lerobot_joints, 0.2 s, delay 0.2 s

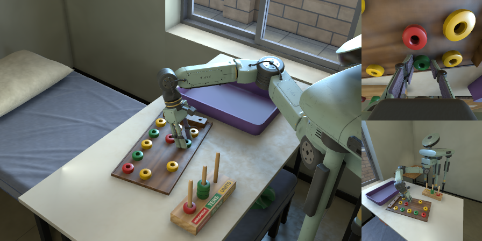R joints 17 100 -94 88 -65 101 -133, 655 223 33, -31 -14 -94, 40 -92 0, 40. Torso joints 578. Base. Camera -376 884 1065, 67 -42 -61, -51 -86 2
{"j1.pos": 16.9, "j2.pos": 100.2, "j3.pos": -93.7, "j4.pos": 87.5, "j5.pos": -65.1, "j6.pos": 100.5, "j7.pos": -132.7, "grip.pos": 34, "t1.pos": 577.6, "forward.pos": 0.0, "left.pos": 0.0, "turn_left.pos": 0.0}

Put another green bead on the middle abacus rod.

{"j1.pos": 16.9, "j2.pos": 100.2, "j3.pos": -93.7, "j4.pos": 87.5, "j5.pos": -65.1, "j6.pos": 100.5, "j7.pos": -132.7, "grip.pos": 25, "t1.pos": 577.6, "forward.pos": 0.0, "left.pos": -0.1, "turn_left.pos": 0.0}
